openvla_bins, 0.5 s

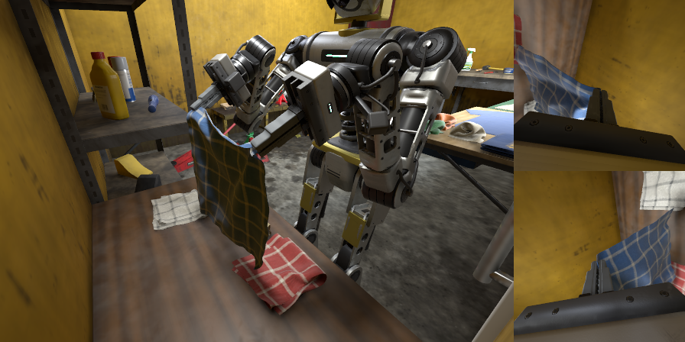R -133 -143 552, -68 70 -21, 47 64 61, 2. L 7 -38 356, -80 60 -4, -40 -58 -71, 2. Base. Camera 1269, -2 -89 -46

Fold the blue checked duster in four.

109 162 127 134 131 122 0 105 159 121 132 131 123 5 128 128 128
